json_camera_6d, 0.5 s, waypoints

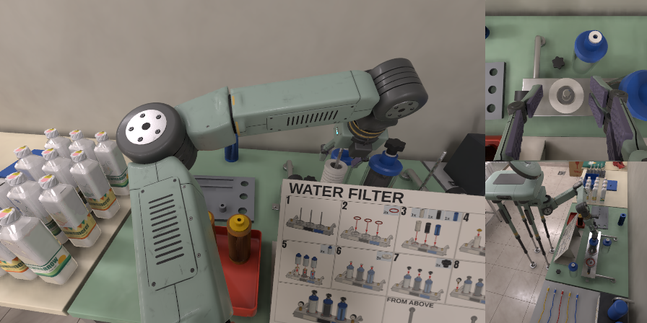R 242 -12 568, 6 38 92, 99 8 -10, 67. Base. Camera 545, 0 -79 -61
{"arm": {"position": [0.242, -0.012, 0.568], "rotation": [0.109, -0.920, 0.375, 0.992, 0.077, -0.100], "gripper": 0.067}, "base": [0.000, 0.000, 0.000]}

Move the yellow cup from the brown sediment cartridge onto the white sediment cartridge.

{"arm": {"position": [0.187, -0.065, 0.500], "rotation": [0.230, -0.868, 0.440, 0.968, 0.157, -0.197], "gripper": 0.044}, "base": [0.000, 0.000, 0.000]}
